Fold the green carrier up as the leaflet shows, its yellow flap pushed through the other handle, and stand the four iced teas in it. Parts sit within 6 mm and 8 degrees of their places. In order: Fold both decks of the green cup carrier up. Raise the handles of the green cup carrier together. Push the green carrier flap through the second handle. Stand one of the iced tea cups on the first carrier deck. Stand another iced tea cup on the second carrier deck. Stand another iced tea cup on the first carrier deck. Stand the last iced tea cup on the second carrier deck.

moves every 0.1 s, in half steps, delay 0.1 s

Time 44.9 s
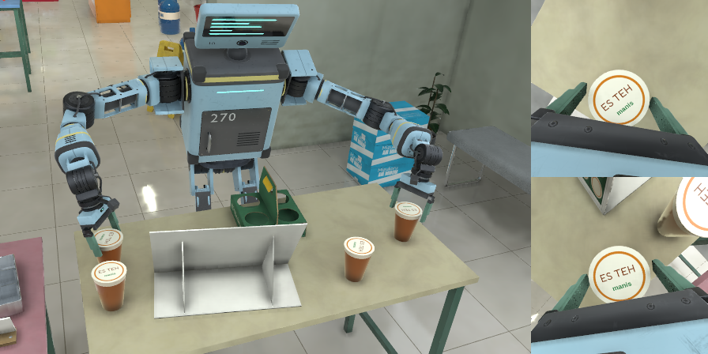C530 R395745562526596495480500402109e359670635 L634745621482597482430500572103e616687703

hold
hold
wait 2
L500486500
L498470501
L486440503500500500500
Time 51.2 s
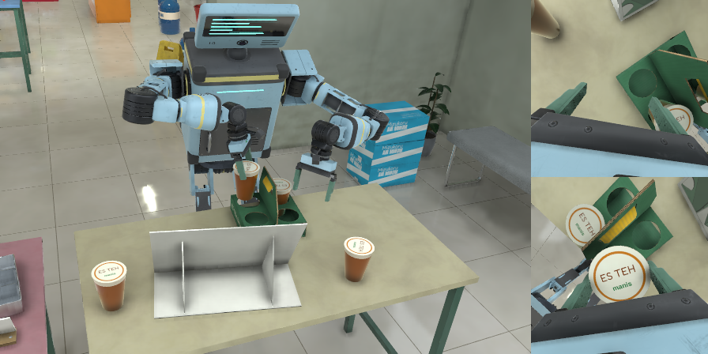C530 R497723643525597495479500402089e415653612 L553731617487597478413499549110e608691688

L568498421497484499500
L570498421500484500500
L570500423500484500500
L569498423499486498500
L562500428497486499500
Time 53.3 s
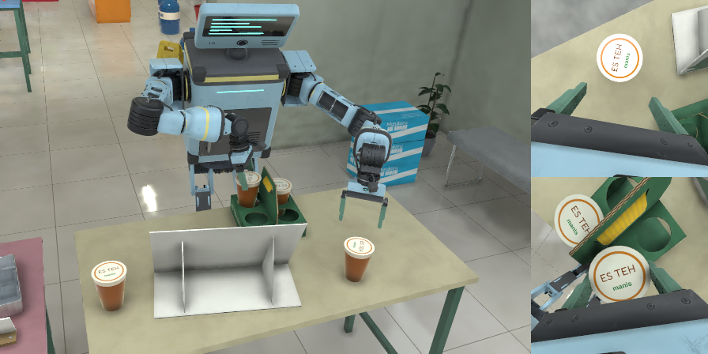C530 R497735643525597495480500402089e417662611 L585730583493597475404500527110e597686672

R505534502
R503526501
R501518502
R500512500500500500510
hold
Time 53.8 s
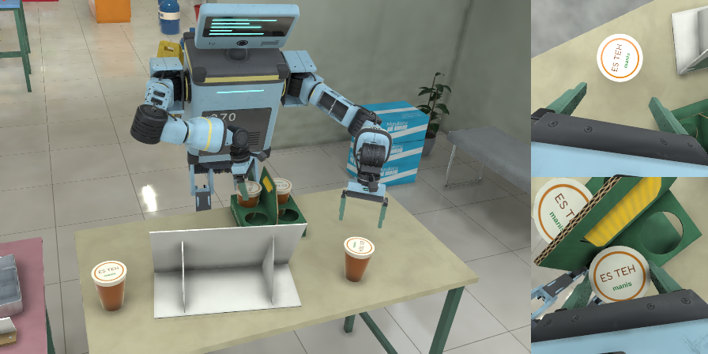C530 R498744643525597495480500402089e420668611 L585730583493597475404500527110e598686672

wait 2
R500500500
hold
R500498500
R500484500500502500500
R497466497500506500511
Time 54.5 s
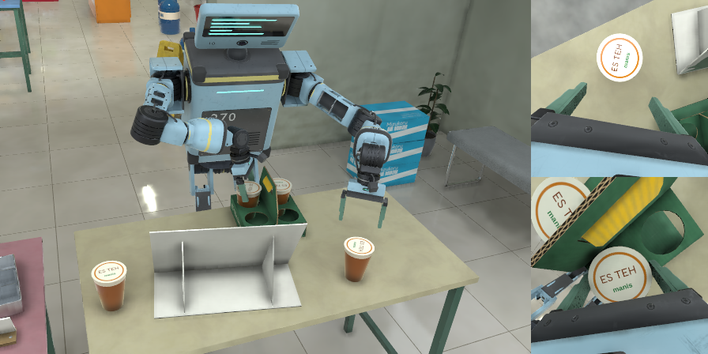C530 R498745643525597495480500402099e420668611 L585730583493597475404500527110e598686672

R485444484500510500500
R470432467500514500500e450448505
R448450445500516500500
R431476424500518500500
R422494417500516500500
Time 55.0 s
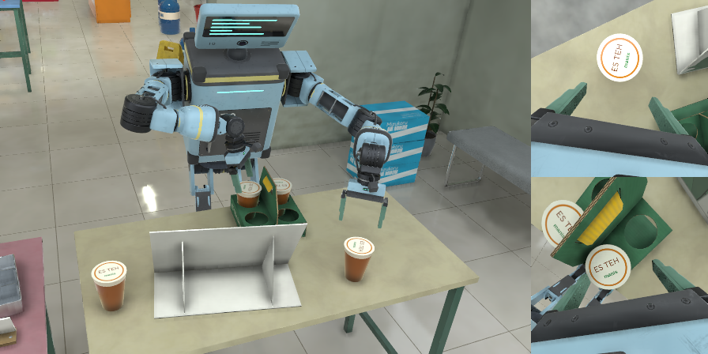C530 R492732636525597492470500405110e409659612 L585730583493597475404500527110e598686672

R420498413500518500500e403498528
R424500416501518502500e413496530
R423498414501518502500e423500533
R422500417500518500500e430504534
R421500415498518501500
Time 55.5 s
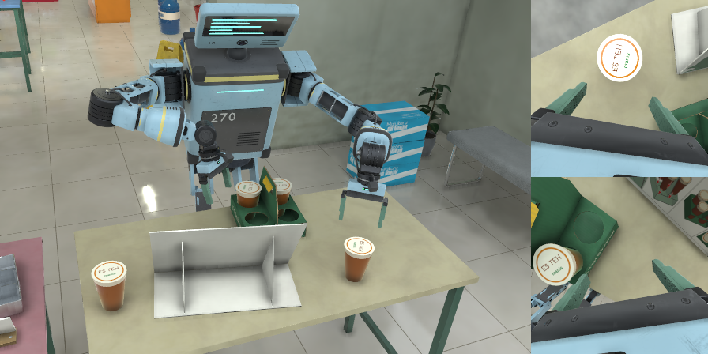C530 R472731613523597489455501411110e384659619 L585730583493597475404500527110e598685672

R421498415498518501500
R423498414500516500500
R424500416500518500500
R421498415500518500500e470498523
R421498415500518500500e479498517
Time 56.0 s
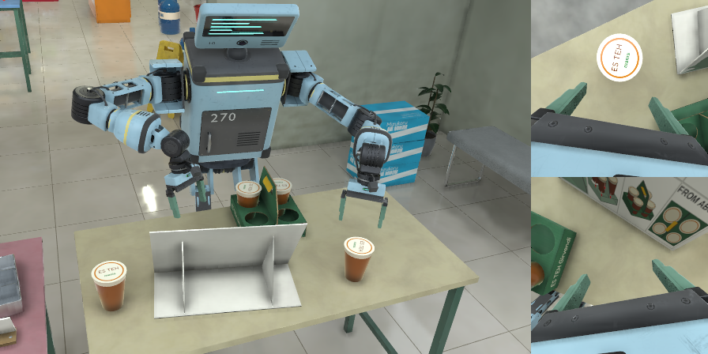C530 R449731588521597485439501421110e368661628 L585730583493597475404500527110e597686672

R423498414498518501500
R423500419499518503500
R422498417500518500500
R424498416500518500500
R424500416500518500500
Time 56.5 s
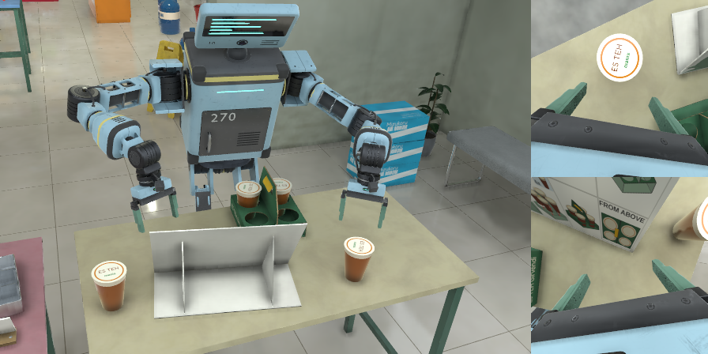C530 R430730567518597482428501430110e366663630 L585730583493597475404500527110e597686672

R425500420498516501500
R428500423498516501500e521500483
R439498434498514501500
R450496445498512501500
R466500464500508500500
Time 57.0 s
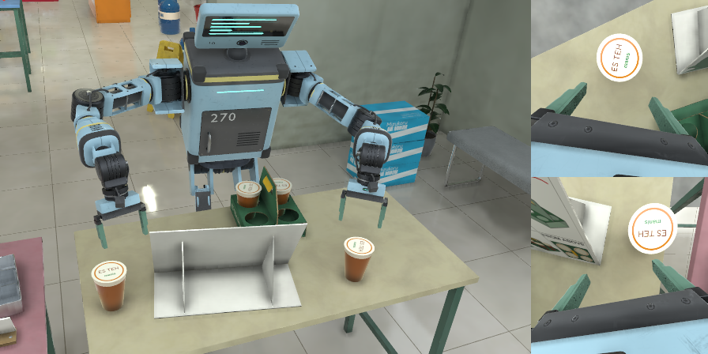C530 R410730544515597479418500443110e371664626 L585730583493597475404500527110e598686672

R480500478500504500500
R492500490
hold
hold
R500500500
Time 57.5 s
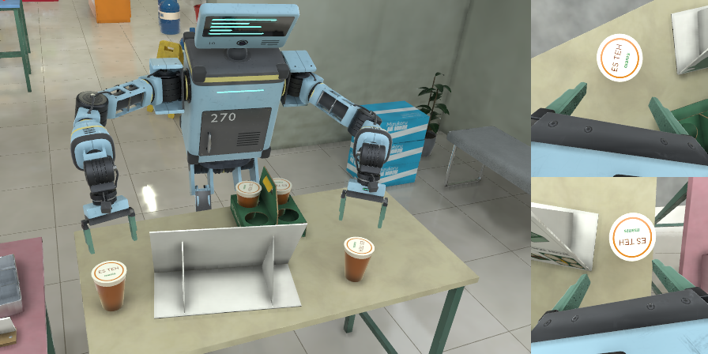C530 R406730540515597479416500445110e373665624 L585730583493597475404500527110e598686672

B501500500
B509496500
B522490500
B533485500
B536484500
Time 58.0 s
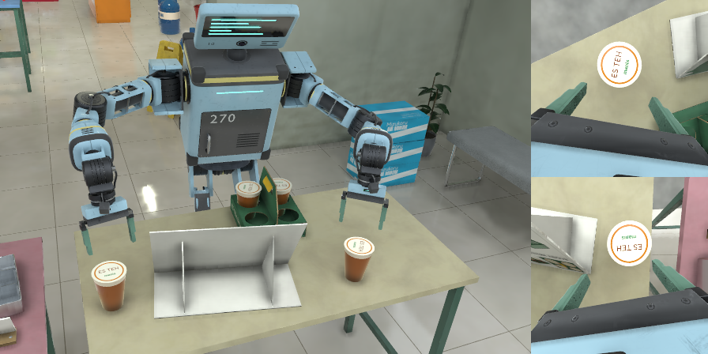C530 R405729535514596478416500445110e372665620 L584730577493597475404500527110e597686668

B530487500
B515494500
hold
hold
hold
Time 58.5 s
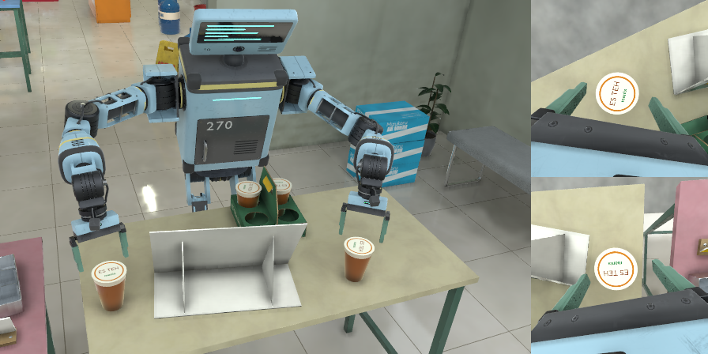C530 R404730523514597479416500445110e371665607 L583730565493597476404500527110e595686655

hold
hold
hold
hold
hold
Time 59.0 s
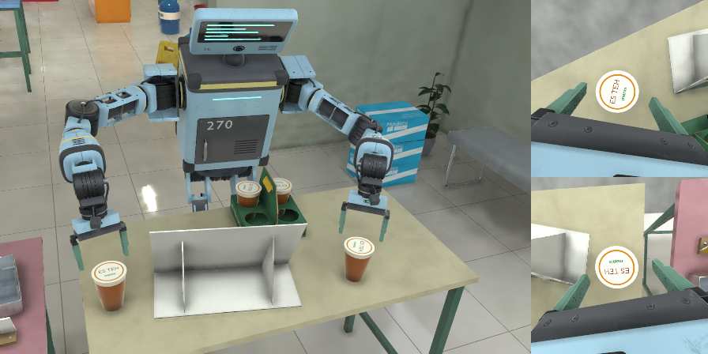C530 R404730523514597478416500445110e371665607 L583730566493597475404500527110e595686655

hold
R504510499 L500512500
R509522501 L500522500
R512538502 L501540502
R511550500 L500550500
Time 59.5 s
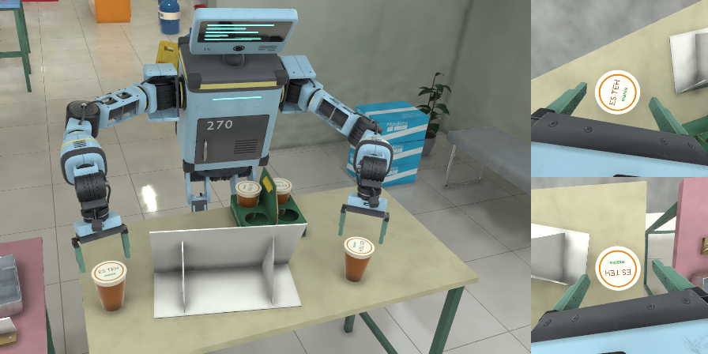C530 R405733523515597478416500445110e371666607 L583733565493597475404500527110e595687655

R506552500 L500550500
R502542499 L500540500
R500528500 L500528500
R501518502 L500518500
R500508500 L500508500
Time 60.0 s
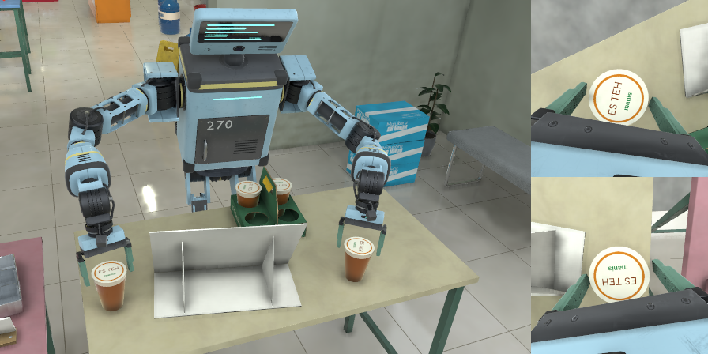C530 R406744523515597479416500445110e373671606 L583744566493597475404500527110e594691656

hold
hold
R500500500500500500468 L500500500500500500468
hold
hold
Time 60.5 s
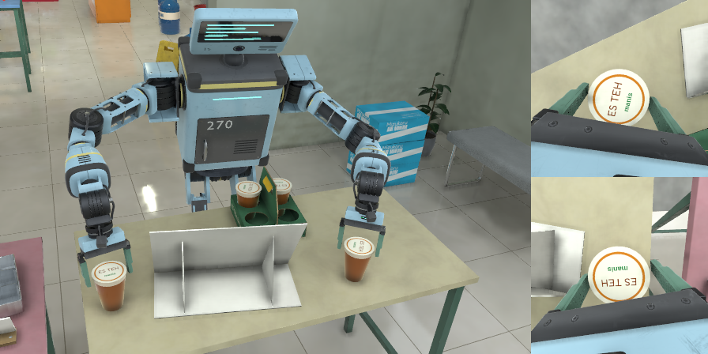C530 R406745523515597478416500445090e373671606 L583745566493597475404500527091e594692656

R500500500
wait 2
R500484500500498500500 L500488500500502500500
R501466504500496500500 L499470503500506500500
R506436515500492500500 L491440510498510501500
R508420538500488500500 L479424523498514501500
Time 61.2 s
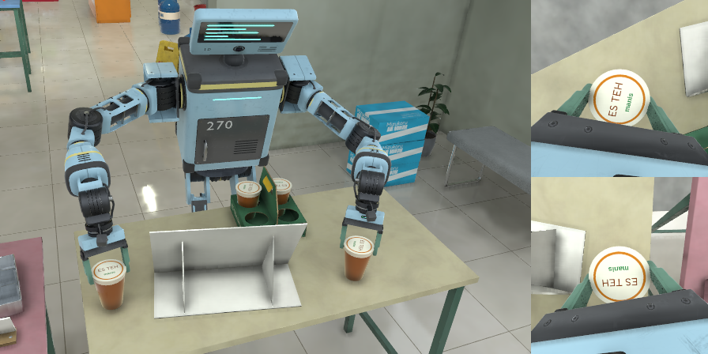C530 R406742523515597479417500444089e373670606 L583743566493597476404500529090e594691656

R514436568498486501500 L463434547500516500500
R520462593500486500500 L446458569500516500500
R525480606500484500500e440486554 L435476580500518500500
R528484607500484500500e446490554 L434484582500518500500
R526488608502484499500e453498551 L433486580501518502500
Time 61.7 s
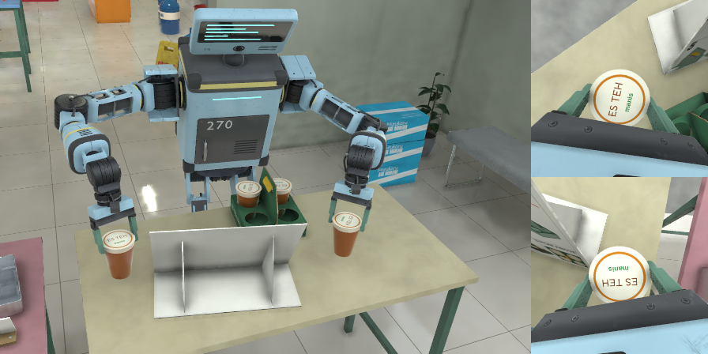C530 R410729542516597480425499434089e359664617 L571729579489597476410501543090e602688664

R526488608502484499500e459502549 L433486580501518502500
R528486607499486498500 L431486581500518500500
R528488607500486500500 L434488582500518500500
R533488605502484499500 L434486582503518501500
R541490602502484499500 L433486580503518501500
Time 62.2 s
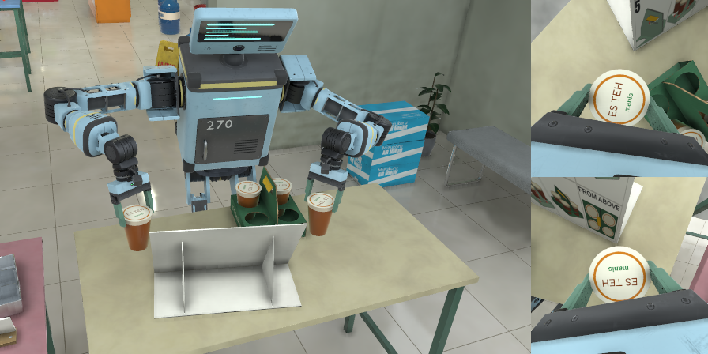C530 R417726571519597483435499424089e348664630 L553726600486597478418501557090e607689672

R551490596500484500500 L434488578500518500500
R562490591500484500500 L439488574500516500500
R576492582502484499500e523486465 L449488561501514502500
R584492570502486499500e539478446 L460492546501512502500e497502493
R594494557500486500500e559476427 L474494532e498498494
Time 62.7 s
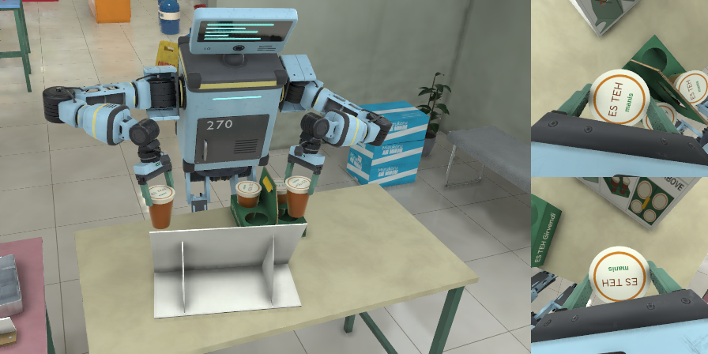C530 R432724597522597486447500415089e348664630 L537723620483597481428500569090e608690673

R602492546499484498500e577472418 L483492517500504500500e497494497
R604498534502484499500e591478414 L491500510
R607496526502484499500e608478419
R610498521500484500500e612484425
R609494519499486498500e614482440 L502494499498500501500
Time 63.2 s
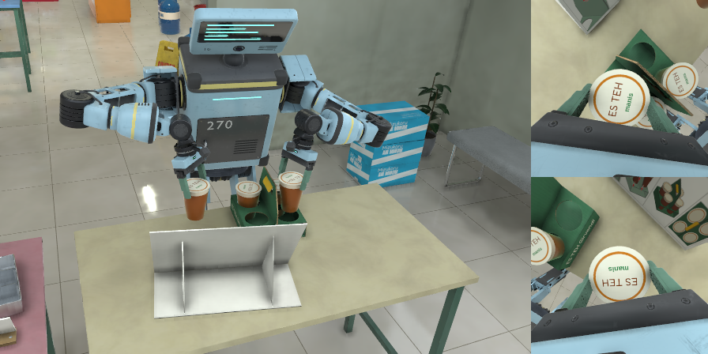C530 R462723609523597490461500408089e376657605 L532722625482597483430500572090e607690672

R607498520499486498500e614488450
R608496517499484498500e618492462
R604496519500484500500e611494471
R599494517500486500500e604498480
R583498514499490498500e586502489
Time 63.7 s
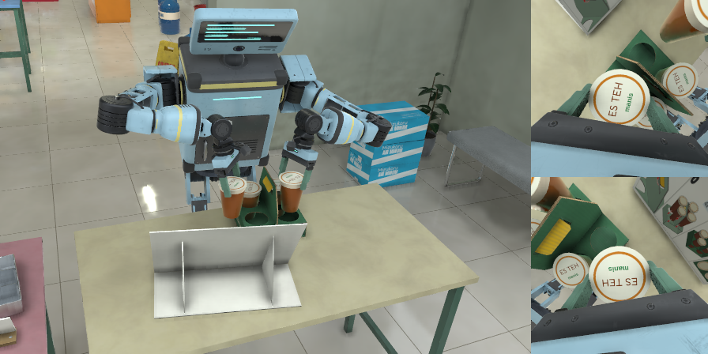C530 R488723614524597493473500404089e402655596 L533722625482597482430500572090e607690672

R567498512499492498500e567502495
R545494506499494498500e545500499
R526496505502496499500e526500500
R512496502
hold
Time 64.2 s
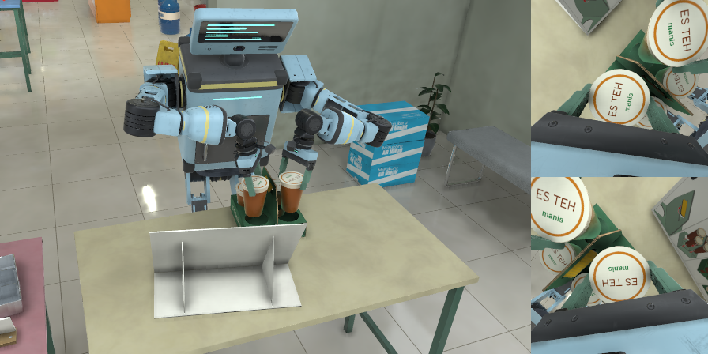C530 R504723617525597495480501402089e419655595 L533722625481597482430500572090e607690672

hold
hold
R498506501
R500518500
R503532501
R503542501
